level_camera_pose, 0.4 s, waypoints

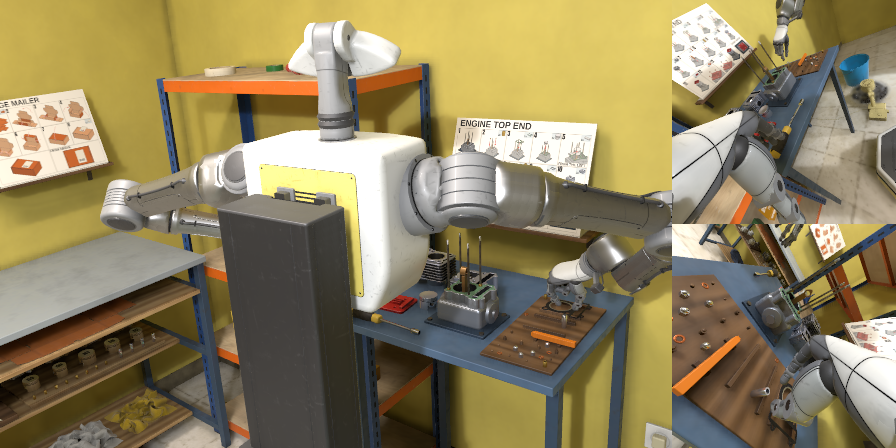R 527 740 1473, 19 92 33, -77 -6 63, 14, tips 15 29 134, 16 72 135, 7 47 80, -11 44 72. L -115 699 1563, 0 100 0, -99 0 -17, 104, tips 9 10 133, 25 -112 135, 6 -113 135, -11 -113 131. Base. Camera 817, -2 31 95, 100 8 0
R632685618519592533423494563014t500500500i500500500m500500500r500500500 L471675641500600500401500483104t500500500i500500500m500500500r500500500 B500500500

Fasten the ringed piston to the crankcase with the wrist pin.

R631693619519592533423494563013m499500500
